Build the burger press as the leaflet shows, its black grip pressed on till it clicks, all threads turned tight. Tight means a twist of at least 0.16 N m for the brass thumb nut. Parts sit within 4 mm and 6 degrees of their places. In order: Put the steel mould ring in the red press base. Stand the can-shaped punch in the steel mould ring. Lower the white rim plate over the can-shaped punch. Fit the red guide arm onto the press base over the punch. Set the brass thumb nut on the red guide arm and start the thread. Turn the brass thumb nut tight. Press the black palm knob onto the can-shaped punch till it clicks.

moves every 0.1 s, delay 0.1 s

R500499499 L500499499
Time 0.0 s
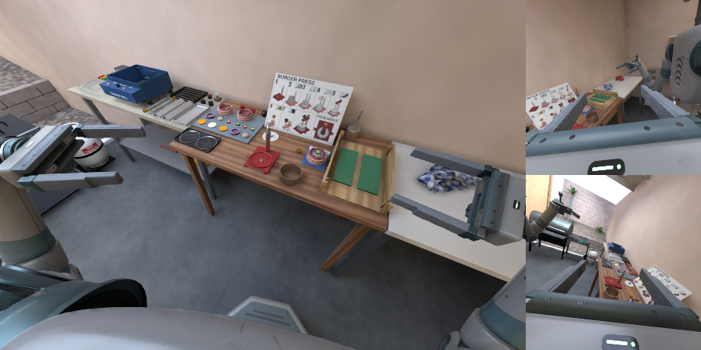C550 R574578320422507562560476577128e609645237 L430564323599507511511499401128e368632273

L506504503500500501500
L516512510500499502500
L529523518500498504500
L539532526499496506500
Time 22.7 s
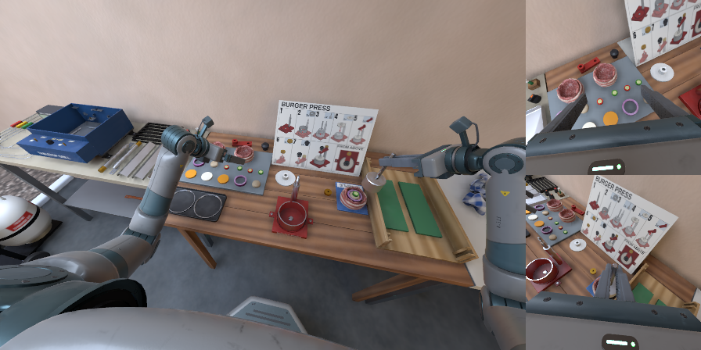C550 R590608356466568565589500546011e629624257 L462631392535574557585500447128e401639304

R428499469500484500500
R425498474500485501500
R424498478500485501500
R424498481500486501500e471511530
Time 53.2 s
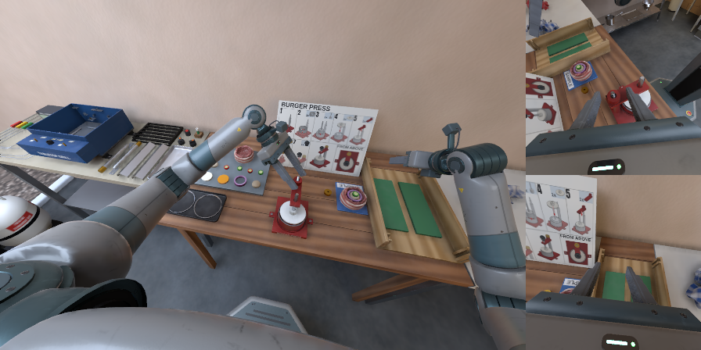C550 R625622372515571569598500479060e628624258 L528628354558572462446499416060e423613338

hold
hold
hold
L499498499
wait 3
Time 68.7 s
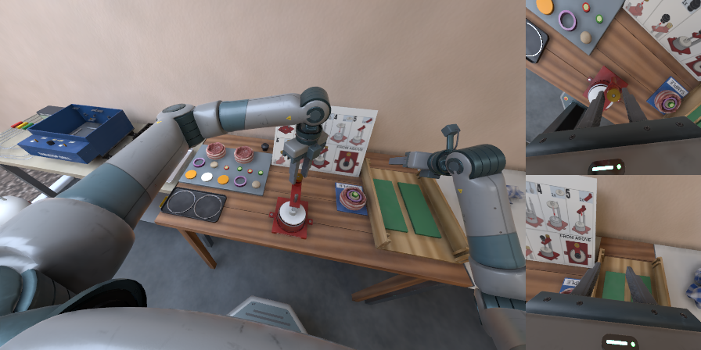C550 R624623372515571569598500479060e628624257 L527624355500600500570500571042e443572356

hold
hold
hold
hold
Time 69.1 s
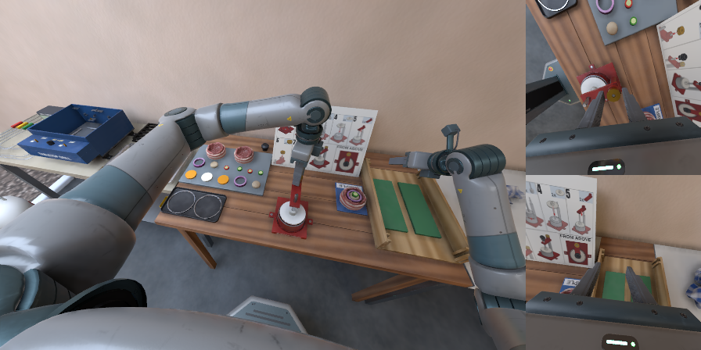C550 R624623372515571569598500479060e628624257 L527624355500600500541500591042e443573355

hold
L498499499500523500484e499493502
L498499499500546500500e497479504
L498499499500564500500e495473505
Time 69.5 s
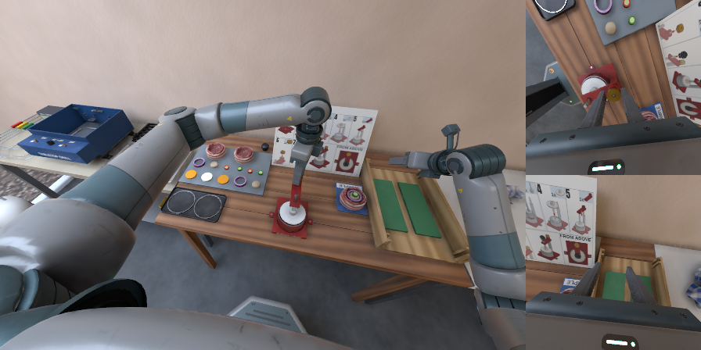C550 R624622372515571569598500479060e628624257 L527624355500600500557500582030e443571356

L498499498500571500500
L498499498501573500500
L498499498500574500495
L498499499500575500500
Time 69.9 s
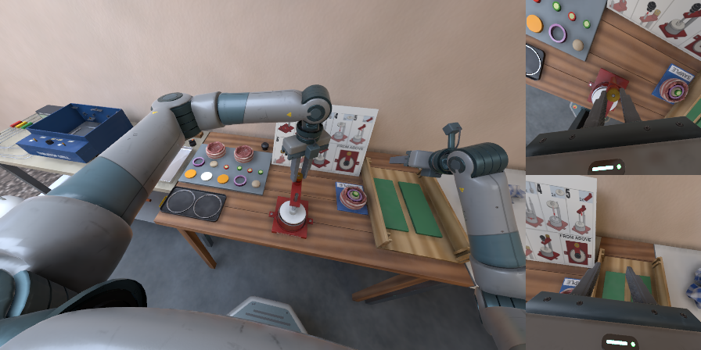C550 R624621372515571569598500479060e628624258 L527623355500600500596500527029e442565357

L498499499500575500500
L498499499500574500500
L499499499500574500500
L499499499500574500500
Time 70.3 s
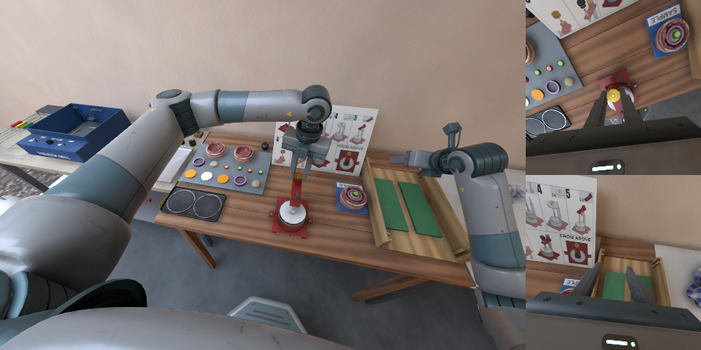C550 R624621372515571569598500479060e628624258 L526623355500600500579500439029e442562357

L499499499500574499500
L499499499500574499500
L499499498500574500500
L499499498501575500500
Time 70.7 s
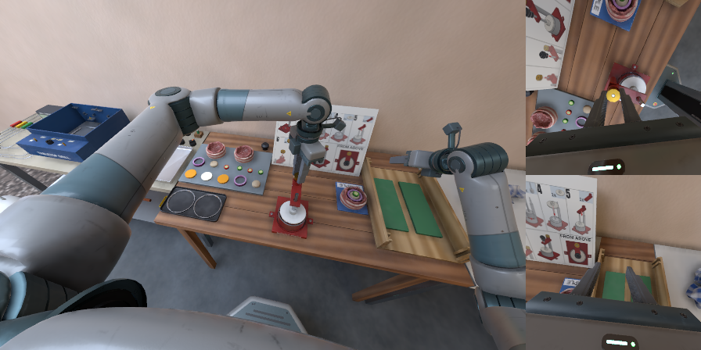C550 R624621372515571569598500479060e628624258 L527623355500600500520500402029e441561357

L499499498500575500500
L499499498500575499500
L499499498500574500500
L499499498500574500500
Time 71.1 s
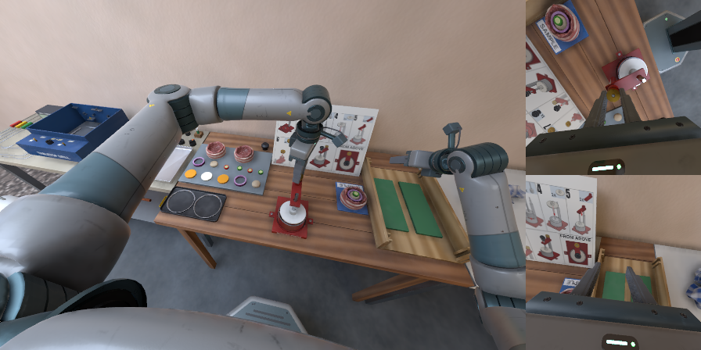C550 R624621372515571569598500479060e628624257 L527623355500600500433500425029e441560357

L499499498500574500500
L499499498500574500500
L499499498500574500500
L499499497500575500500
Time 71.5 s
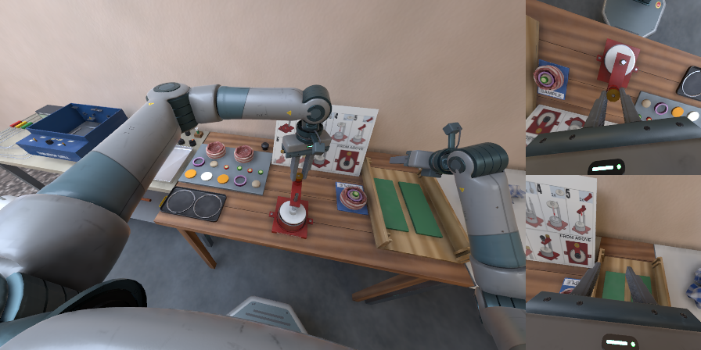C550 R624621372515571569598500479060e628624257 L527623355500600500400500498029e441559357

L498499497500575500500
L498499497500575500500
L498499497500574500500
L498499498500574500500
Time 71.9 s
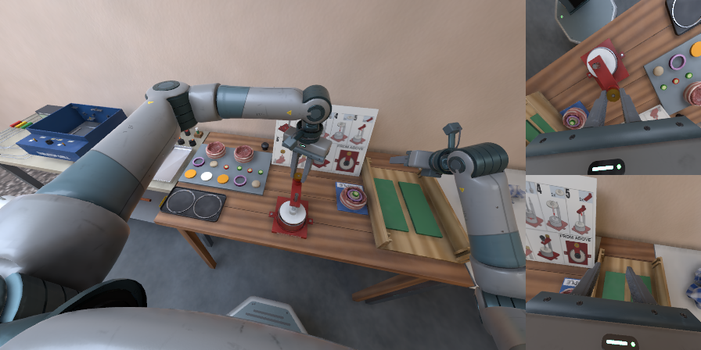C550 R624621371515571569598500479060e628623257 L527624355500600500431500572029e441558357

L498499498500570500500
L498499498500552500500
hold
hold
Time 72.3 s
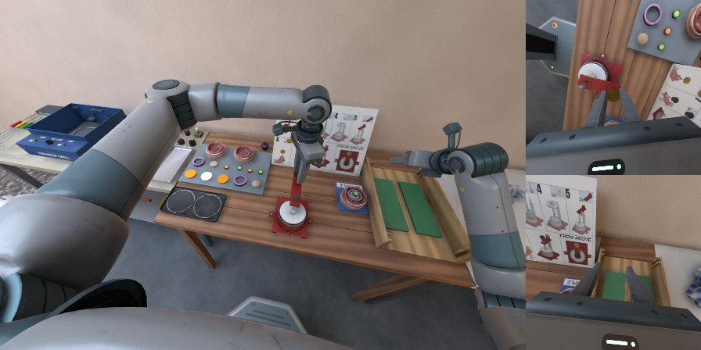C550 R624621372515571569598500479060e628624257 L527624355500600500484500599029e441557357

hold
hold
hold
L498498498500477500513
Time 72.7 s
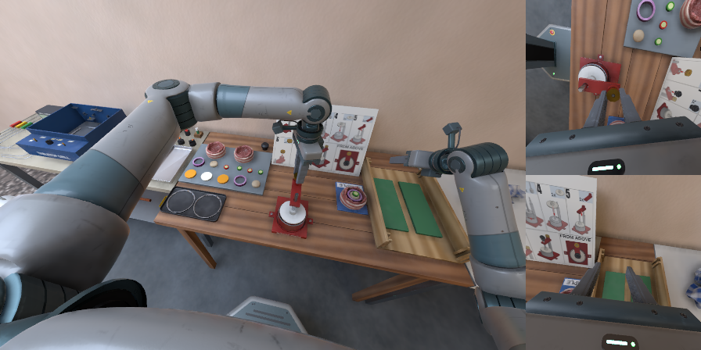C550 R624621372515571569598500479060e628624258 L527624355500600500490500599029e441557357

L498498498500454500500
L498499499500435499500e499499500
L498499500500428499500
L498499500500427500500
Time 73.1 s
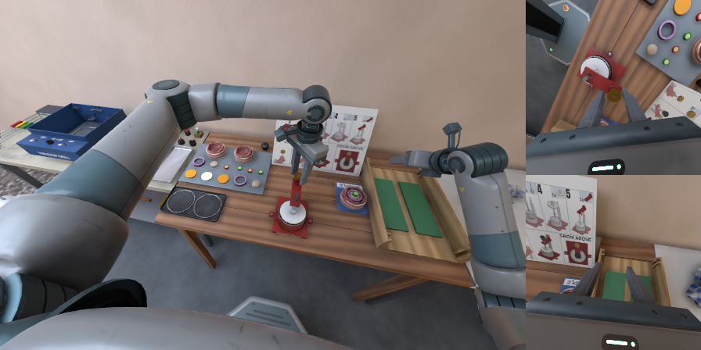C550 R624622372515571569598500479060e628624258 L526624355500600500437500578042e441557357

L499499499500426500500
L499499499500426500500
L499499499500426500500
L499499499500426499500
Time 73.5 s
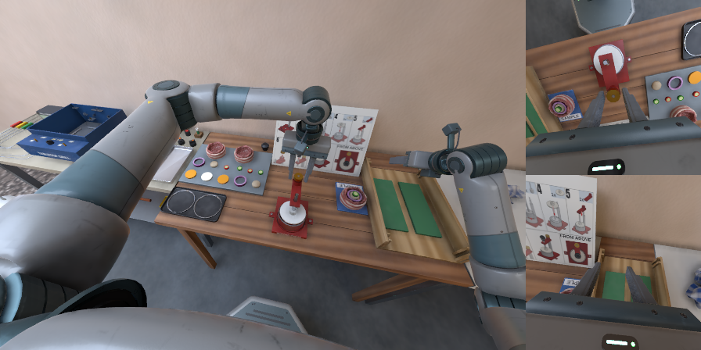C550 R624622372515571569598500479060e628624258 L526624355500600500400500507042e441558357

L499499499499426499500
L499499499500426499500
L499499499499426500500
L499499499500426500500
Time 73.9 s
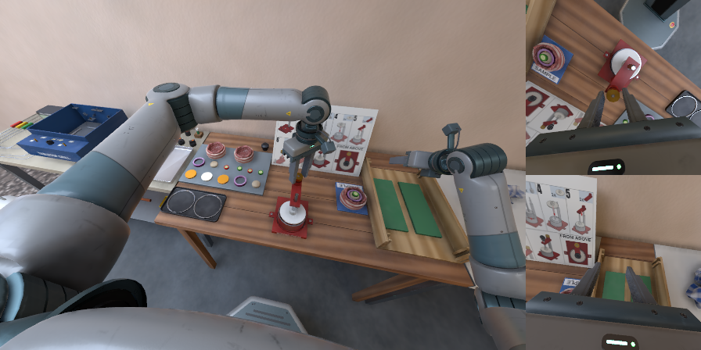C550 R624622372515571569598500479060e628624257 L527624355500600500427500432042e441559357

L499499499500425500500
L498499499500425500500
L498499499500426499500
L498499499500426499500
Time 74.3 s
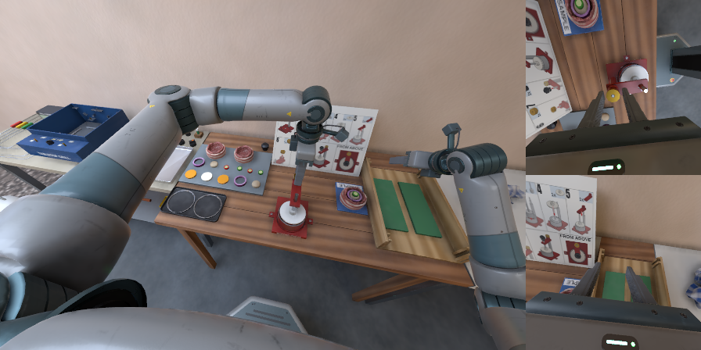C550 R624622372515571569598500479060e628624257 L526624355500600500501500400042e441561357

L499500499500426500500
L499500499500426500500
L499500499500426500500
L499499499500426500500
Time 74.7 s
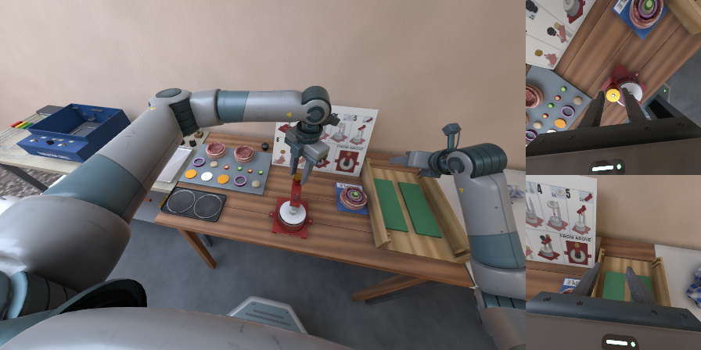C550 R624622372515571569598500479060e628624257 L527624355500600500574500432042e441563357

L499499499500426500500
L499499499500426500500
L499499499500426500500
L499499499500426499500
